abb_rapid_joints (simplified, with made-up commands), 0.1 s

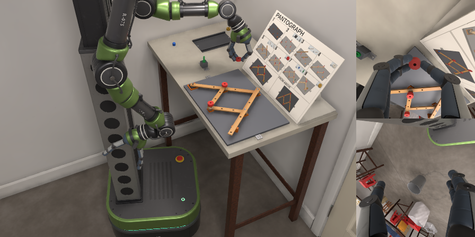R joints -14 -29 63 11 -105 14, -82 -238 718, -52 -11 -85, 85 -6 -52, 126, tips 0 -75 146, 12 74 147, -12 74 147. L joints -4 -12 102 19 -55 148, 443 167 885, 0 1 -100, 87 -49 -1, 16, tips 0 17 144, 12 -15 147, -12 -17 146. Torso joints 779. Base. Camera 125 -1244 1869, 2 73 -69, 100 -6 -4
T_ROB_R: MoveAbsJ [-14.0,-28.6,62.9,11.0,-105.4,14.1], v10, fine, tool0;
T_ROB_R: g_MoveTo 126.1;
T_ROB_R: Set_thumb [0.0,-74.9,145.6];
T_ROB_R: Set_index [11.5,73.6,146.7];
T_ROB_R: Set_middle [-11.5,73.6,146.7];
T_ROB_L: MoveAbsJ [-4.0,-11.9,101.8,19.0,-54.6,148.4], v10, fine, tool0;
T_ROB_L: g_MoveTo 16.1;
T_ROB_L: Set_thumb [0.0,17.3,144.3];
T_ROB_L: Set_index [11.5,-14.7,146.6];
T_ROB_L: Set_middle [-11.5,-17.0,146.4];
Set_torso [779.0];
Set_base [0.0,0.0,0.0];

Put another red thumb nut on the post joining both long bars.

T_ROB_R: MoveAbsJ [-13.9,-28.6,62.9,10.9,-105.4,14.1], v10, fine, tool0;
T_ROB_L: MoveAbsJ [-16.2,-7.6,97.8,14.0,-52.4,157.6], v500, fine, tool0;
T_ROB_L: g_MoveTo 1.5;
T_ROB_L: Set_thumb [0.0,8.2,140.7];
T_ROB_L: Set_index [11.5,-7.1,143.7];
T_ROB_L: Set_middle [-11.5,-8.5,143.5];
Set_base [0.0,-0.1,0.0];
